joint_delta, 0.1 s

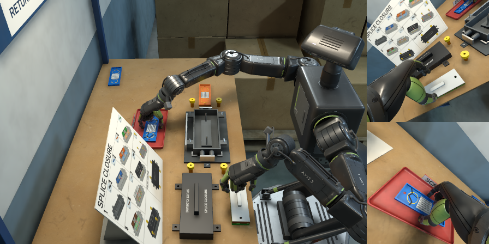R joints 95 8 -93 52 68 -65 50, 688 -44 20, 0 0 -100, 100 -1 0, 40, tips 15 9 125, 15 85 126, 6 44 68, -10 41 60, -22 41 54. L joints 139 93 -113 135 82 -82 43, 358 342 82, 0 0 -100, -100 0 0, 61, tips 15 -9 125, 24 -85 126, 7 -85 125, -10 -40 66, -21 -39 60. Torso joints 241. Base. Camera 490 1133 996, 4 -78 -63, -100 -3 -2

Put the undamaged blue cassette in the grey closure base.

R500500500500500500500501t500500500i500500500m500500505r500501503l501498503 L500500500500500500500499t500500500i500500500m500500500r500500500l500500500 B500500500
